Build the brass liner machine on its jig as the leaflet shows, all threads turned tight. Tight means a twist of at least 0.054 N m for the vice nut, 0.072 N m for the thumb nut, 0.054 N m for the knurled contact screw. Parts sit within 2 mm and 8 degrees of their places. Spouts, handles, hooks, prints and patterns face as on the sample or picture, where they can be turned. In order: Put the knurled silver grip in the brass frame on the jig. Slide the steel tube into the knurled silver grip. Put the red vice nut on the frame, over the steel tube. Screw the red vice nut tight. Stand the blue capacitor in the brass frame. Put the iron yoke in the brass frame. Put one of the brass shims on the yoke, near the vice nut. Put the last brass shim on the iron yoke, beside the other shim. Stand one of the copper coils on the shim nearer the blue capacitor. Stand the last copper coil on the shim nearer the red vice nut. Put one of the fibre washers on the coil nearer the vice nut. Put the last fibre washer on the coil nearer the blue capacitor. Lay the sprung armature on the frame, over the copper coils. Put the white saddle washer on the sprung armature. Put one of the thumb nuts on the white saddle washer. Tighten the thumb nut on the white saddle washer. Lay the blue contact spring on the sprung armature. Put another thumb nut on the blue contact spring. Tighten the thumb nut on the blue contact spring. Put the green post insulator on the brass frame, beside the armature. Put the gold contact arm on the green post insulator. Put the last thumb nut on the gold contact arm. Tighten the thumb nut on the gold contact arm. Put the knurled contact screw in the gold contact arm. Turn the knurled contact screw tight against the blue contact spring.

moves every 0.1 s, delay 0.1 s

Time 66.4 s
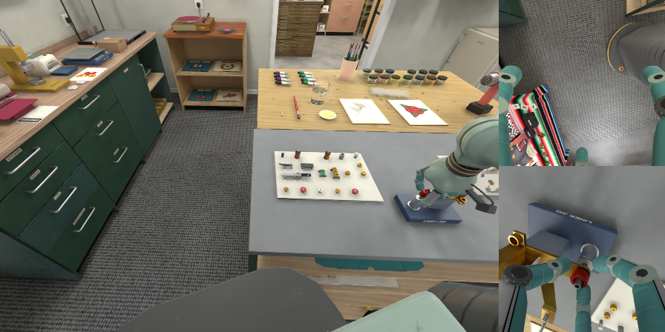C545 R625620339522596520406515531032t500477646i520511646m479514647e639566262 L370544271500600500595500530142t500582647i571459647m429459647e384490202 E482545

R489498510
R491499501m501500500
R493499493
R493499490
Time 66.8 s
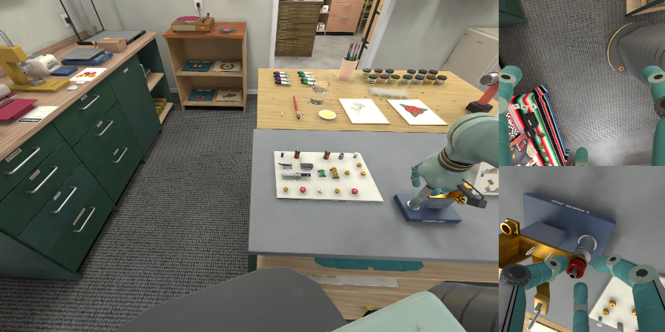C545 R622620341522595520406515531033t500473647i520511646m479511647e639564266 L370544271500600500595500530142t500582647i571459647m429459647e383490202 E482545

R492499490t500504499
R490498493t500505499
R489498496e499501504
R491498498t500505498
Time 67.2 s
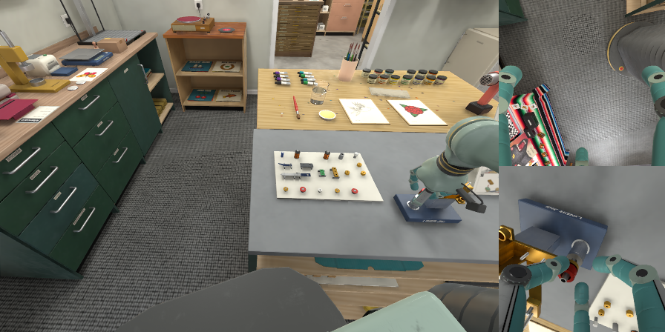C545 R619620339522595520406515531032t500475647i520511646m480512647e639564265 L370544271500600500595500530142t500582647i571459647m429459647e383490202 E482545

R501499490
R512499482
R514499484
R509499494t500498501
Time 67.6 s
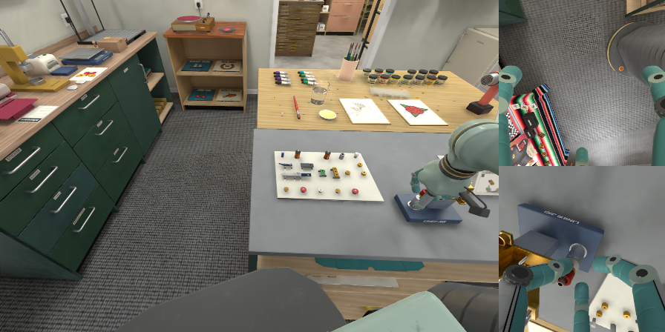C545 R620620336522595520406515531029t500479645i520511646m480512647e639566262 L370544271500600500595500530142t500582647i571459647m429459647e384490202 E482545

R504498505
R504499509
R505499509
R507499506t500499500
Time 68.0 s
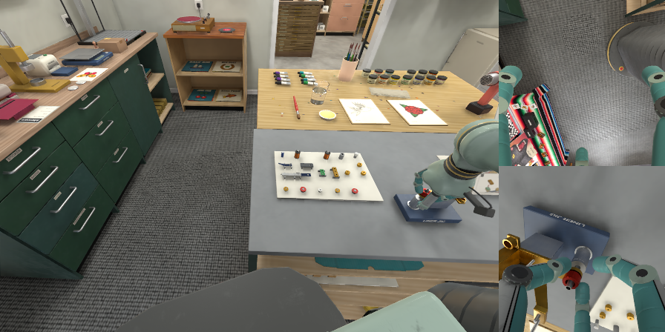C545 R622620337522596520406515531030t500477646i520511646m480513647e639566262 L370544271500600500595500530142t500582647i571459647m429459647e384490202 E482545

R508498504
R508498503m498498499
R501498508m499497499e499499509
R492498513m500496499e498495517
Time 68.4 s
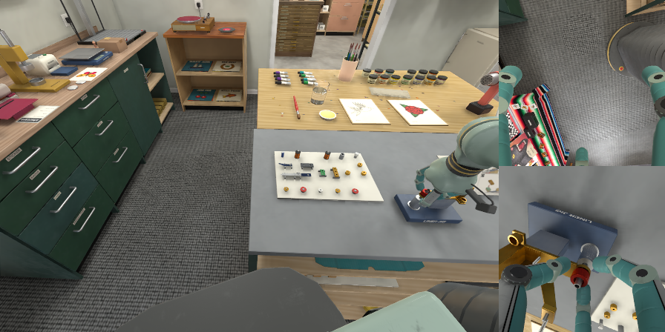C545 R625620339522596520406515531032t500476646i520511646m479514647e639566263 L370544271500600500595500530142t500582647i571459647m429459647e384490202 E482545

R489498509m500496499e498496515
R490499501m501499500
R493499493m501501500
R493499490t500503499
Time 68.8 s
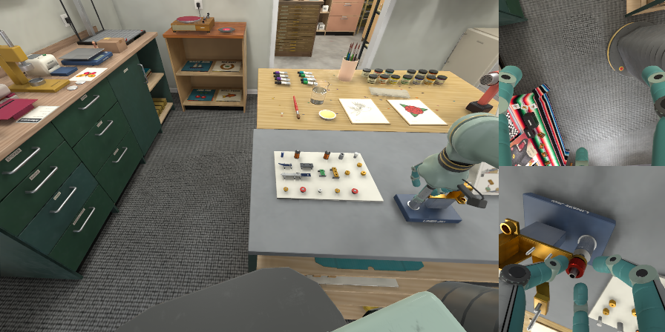C545 R622620341522595520406515531033t500473647i520511646m479511646e639565266 L370544271500600500595500530142t500582647i571459647m429459647e383490202 E482545

R492498490t500504499
R490498493t500505499
R490498497t500505499
R491499498t500505499
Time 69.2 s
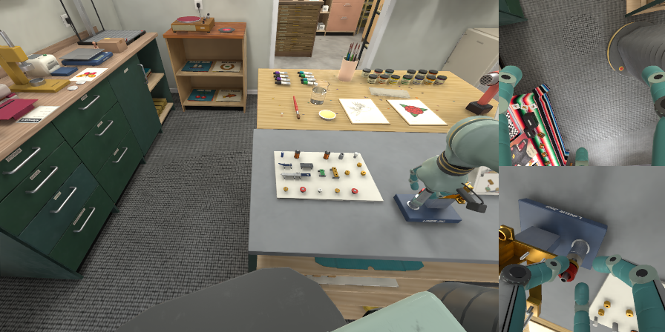C545 R619620339522595520406515531032t500475647i520511646m480512646e639565265 L370544271500600500595500530142t500582647i571459647m429459647e383490202 E482545

R501499490
R512499482
R515499484
R509499494t500498500
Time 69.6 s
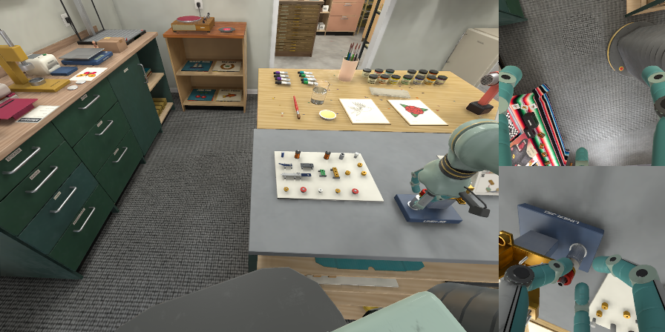C545 R621620335522595520406515531029t500479646i520511646m480512646e640567260 L370544271500600500595500530142t500582647i571459647m429459647e384490202 E482545

R504499505e499501506
R503499509e499500509
R505499509e499501507
R507499506
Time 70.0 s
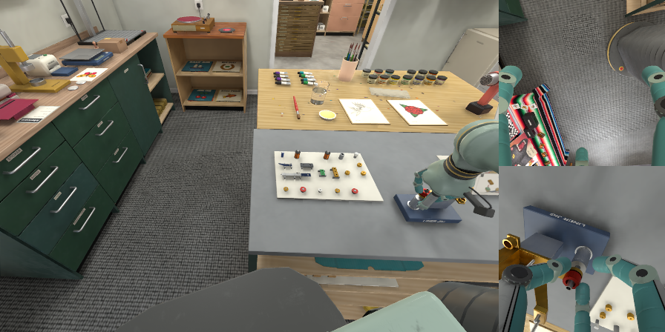C545 R622620338522596520406515531031t500477646i520511646m481513646e639567262 L370544271500600500595500530142t500582647i571459647m429459647e384490202 E482545

R508498503m499498501
R509498502
R504496504m500497500
R499495507m501496499
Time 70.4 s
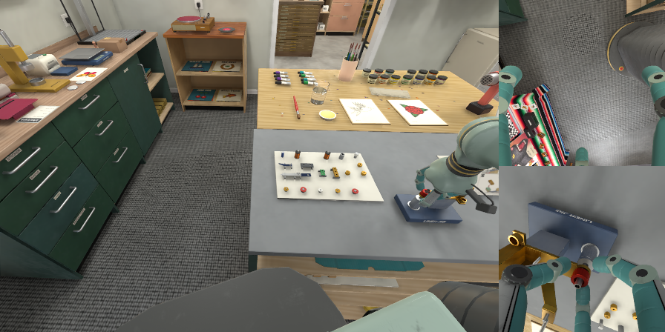C545 R625620339522596520406515531032t500477646i520511646m478514648e639567262 L370544271500600500595500530142t500582647i571459647m429459647e384490202 E482545

R497495507m501496499
hold
R499498500m501501500
hold
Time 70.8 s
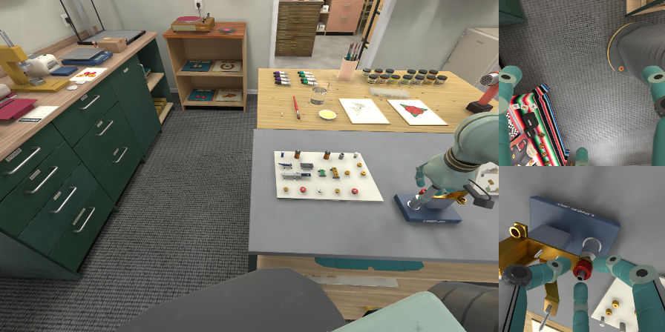C545 R624619341522595520406515531031t500477646i520511646m479510647e639566265 L370544271500600500595500530142t500582647i571459647m429459647e384490202 E482545

hold
R495501502
R491503505
R491503503
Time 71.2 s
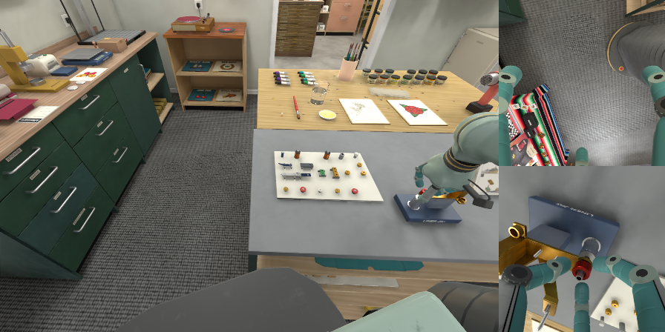C545 R623619342522596520406515531031t500477646i520511646m480512647e639566265 L370544271500600500595500530142t500582647i571459647m429459647e384490202 E482545

R494500497
R494499492
R493499490
R492498491t500504499
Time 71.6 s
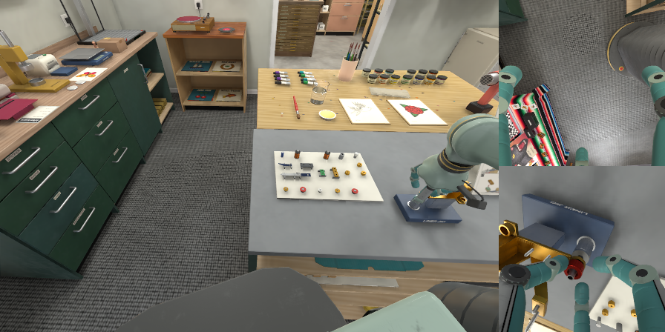C545 R621620341522595520406515531033t500473647i520511646m480512647e639565266 L370544271500600500595500530142t500582647i571459647m429459647e383490202 E482545

R490498493t500505499
R489498496t500505499
R491498497t500505499
R501498490t500505498e501506491
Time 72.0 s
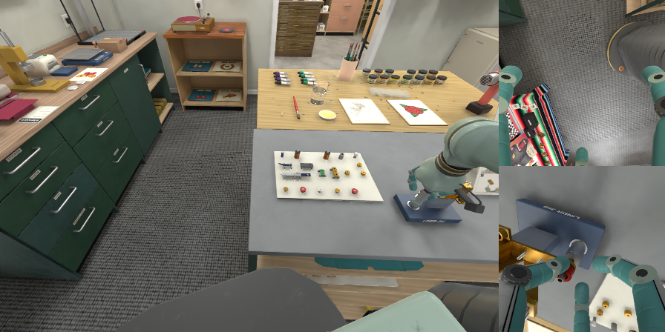C545 R618620339522595520406515531032t500475647i520511646m480512647e639565265 L370544271500600500595500530142t500582647i571459647m429459647e383490202 E482545

R513498482e501514479
R515499485t500502499e501512481
R509499495t500498501
R504499505t500497501
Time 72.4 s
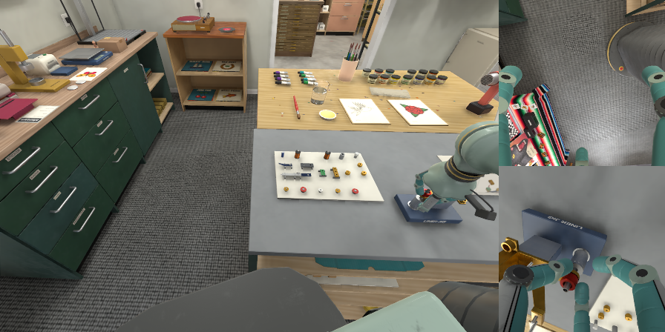C545 R622620335521595521406514531029t500479646i520511646m480512647e639568260 L370544271500600500595500530142t500582647i571459647m429459647e384490202 E482545

R503499509
R505499508
R507499506m499498500
R509499503m498498500
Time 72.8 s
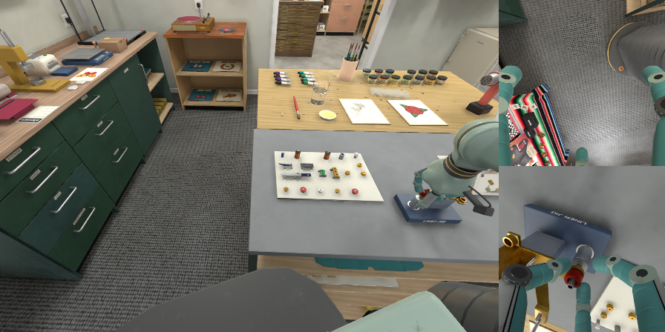C545 R623620338522596520406515531031t500477646i520511646m481514647e639567262 L370544271500600500595500530142t500582647i571459647m429459647e384490202 E482545

R508498503m499497499
R500498508
R491498513m501496499
R488499509m501496499
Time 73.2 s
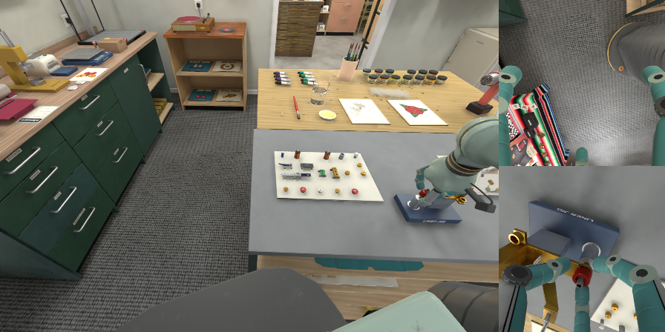C545 R624620340522596520406515531032t500477646i520511646m479512646e639567263 L370544271500600500595500530142t500582647i571459647m429459647e383490202 E482545

R490499501m501500500
R493498493
R493498491
R492498491t500504499
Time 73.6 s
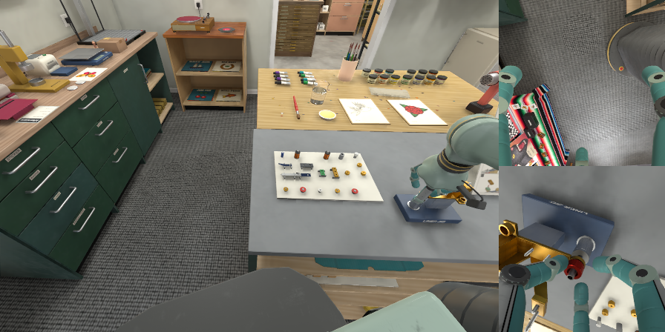C545 R621620341522595520406515531033t500473647i520511646m480511646e639565265 L370544271500600500595500530142t500582647i571459647m429459647e383490202 E482545

R490498493t500505498e500502500
R489498496e499501504
R491499497t500506498
R501498490t500505499
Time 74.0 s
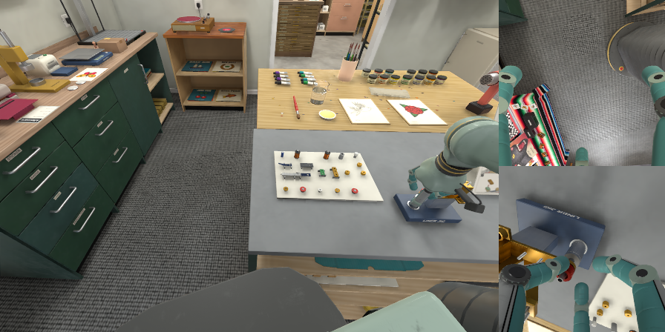C545 R618620339522595520406515531032t500475647i520511646m480511646e639565266 L370544271500600500595500530142t500582647i571459647m429459647e383490202 E482545

R513499482
R515499484
R509499494t500498500
R504498505t500497501
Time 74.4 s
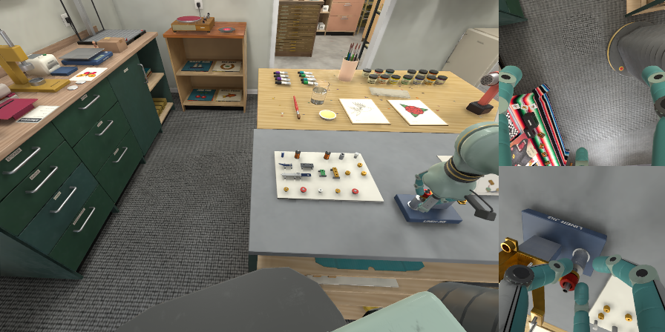C545 R621620335522595520406515531029t500479646i520511646m480512646e639567260 L370544271500600500595500530142t500582647i571459647m429459647e384490202 E482545

R503498509
R505499509
R507499506
R509499503
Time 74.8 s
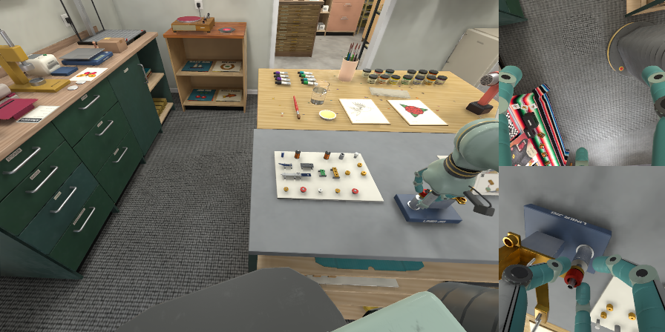C545 R623620338522596520406515531031t500477647i520511646m481513646e640566262 L370544271500600500595500530142t500582647i571459647m429459647e384490202 E482545

R508499503m498498501e499503503
R500499508500501500500m499497500
R491499513m500495500
R488498510
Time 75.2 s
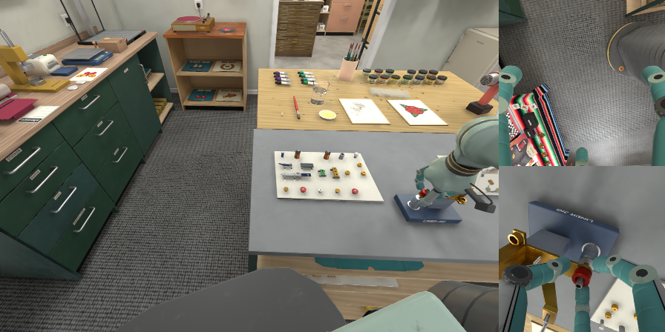C545 R624620340522596520406515532032t500477647i520511646m478512647e639567263 L370544271500600500595500530142t500582647i571459647m429459647e384490202 E482545

R491498501m501500500
R494498493
R494498490t500503499
R492499490t500504498
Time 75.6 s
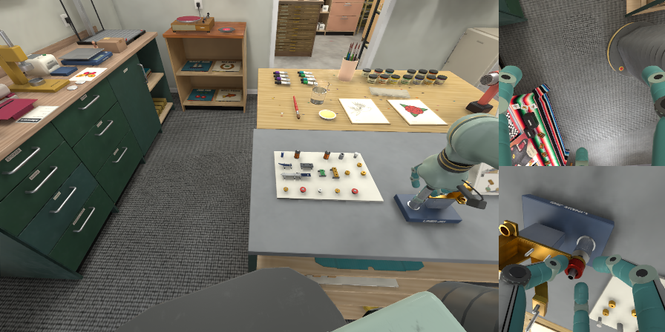C545 R621620341522596520406515532033t500473648i520511646m480511647e639565266 L370544271500600500595500530142t500582647i571459647m429459647e383490202 E482545

R490498493t500505498
R489498496
R491498498t500504499
R501499490t500504499
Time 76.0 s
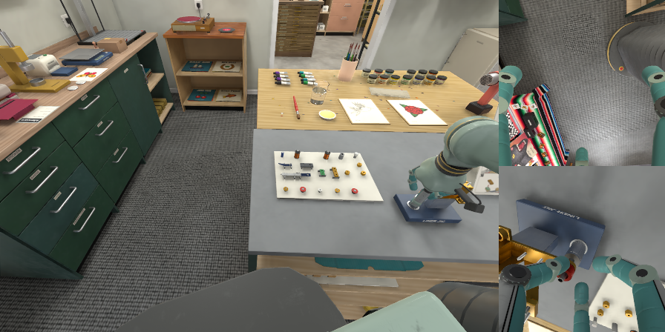C545 R618620339522596520406515532032t500475647i520511646m480511647e639565266 L370544271500600500595500530142t500582647i571459647m429459647e383490202 E482545

R513499482t500504499e502514477
R515499484e501512481
R509499494t500499500
R503498505t500498501
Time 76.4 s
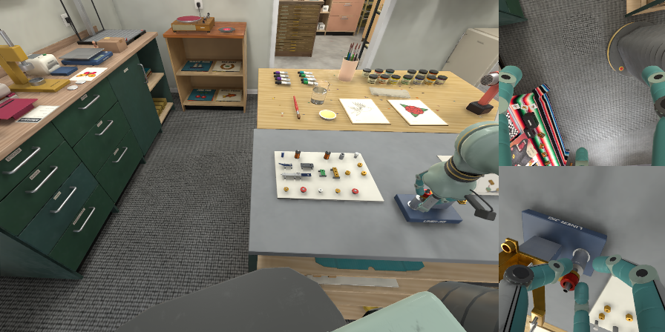C545 R622620335522596520406515532029t500479646i520511646m480512647e639568260 L370544271500600500595500530142t500582647i571459647m429459647e384490202 E482545

R503499509
R505499509
R507499506t500499500
R509498503m499498499
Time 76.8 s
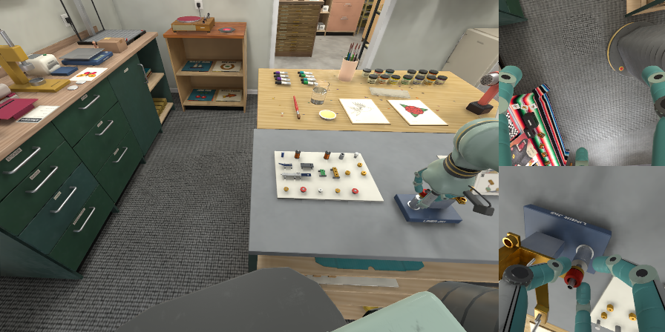C545 R623620338522596520406515532031t500477647i520511646m480513647e639567262 L370544271500600500595500530142t500582647i571459647m429459647e384490202 E482545

R509498502m499498499
R504497504m500497499
R499495507m500495499
R497495507
